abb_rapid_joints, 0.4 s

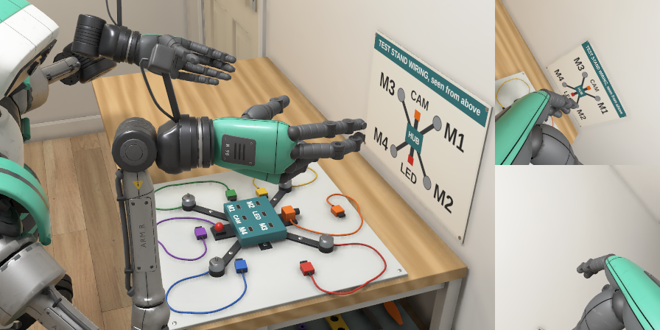R joints 53 36 19 135 28 -92 101, 503 -348 429, 89 44 -7, 44 -90 1, 96, tips 15 -12 123, 23 106 124, 6 106 125, -10 40 67, -22 38 62. L joints 92 47 -49 142 -138 90 -12, 473 42 356, 62 -78 -7, -71 -60 36, 96, tips 15 12 123, 21 -106 124, 4 -106 125, -13 -107 122, -28 -104 102. Torso joints 178. Base. Camera 211 -981 779, 26 82 -52, 95 -31 0
T_ROB_R: MoveAbsJ [52.9,36.0,18.5,134.9,27.5,-92.4,101.0], vmax, fine, tool0;
T_ROB_R: g_MoveTo 96.0;
T_ROB_R: Set_thumb [15.1,-12.3,123.0];
T_ROB_R: Set_index [23.2,105.6,124.3];
T_ROB_R: Set_middle [6.1,106.3,125.3];
T_ROB_R: Set_ring [-10.1,39.9,67.1];
T_ROB_R: Set_little [-21.9,38.1,62.0];
T_ROB_L: MoveAbsJ [92.4,47.3,-49.2,142.0,-138.3,89.9,-11.7], vmax, fine, tool0;
T_ROB_L: g_MoveTo 96.0;
T_ROB_L: Set_thumb [15.0,12.0,123.1];
T_ROB_L: Set_index [21.1,-105.7,124.2];
T_ROB_L: Set_middle [4.0,-106.2,125.3];
T_ROB_L: Set_ring [-12.6,-106.9,121.5];
T_ROB_L: Set_little [-28.1,-104.4,102.2];
Set_torso [177.9];
Set_base [0.0,0.0,0.0];

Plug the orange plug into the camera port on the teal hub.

T_ROB_R: Set_thumb [14.9,-12.0,123.1];
T_ROB_R: Set_index [23.1,105.7,124.2];
T_ROB_R: Set_middle [6.0,106.3,125.3];
T_ROB_R: Set_ring [-10.6,40.4,66.7];
T_ROB_R: Set_little [-21.3,38.4,59.8];
T_ROB_L: g_MoveTo 78.1;
T_ROB_L: Set_index [16.4,-105.7,124.2];
T_ROB_L: Set_middle [5.0,-51.4,96.2];
T_ROB_L: Set_ring [-11.0,-52.0,101.8];
T_ROB_L: Set_little [-24.1,-64.1,102.9];
Set_base [0.1,-0.1,0.0];
